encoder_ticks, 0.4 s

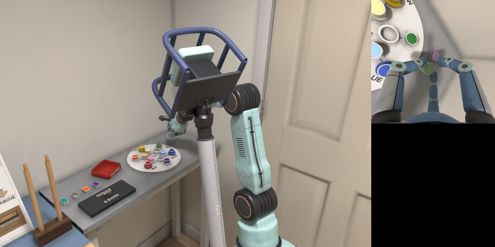R joints -2 -1 108 1 20 57, 585 24 83, 64 4 -76, 44 -84 33, 27, tips 0 -22 147, 16 10 145, -20 13 146. Torso joints 16. Base. Camera -656 670 787, 78 -46 -42, -51 -86 0
2023,2031,3271,2064,2273,2694,27,0,-22,147,16,10,145,-20,13,146,16,0,0,2048

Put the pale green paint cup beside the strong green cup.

1927,2033,3288,2058,2257,2671,13,0,-20,145,17,10,145,-17,9,145,16,0,0,2048
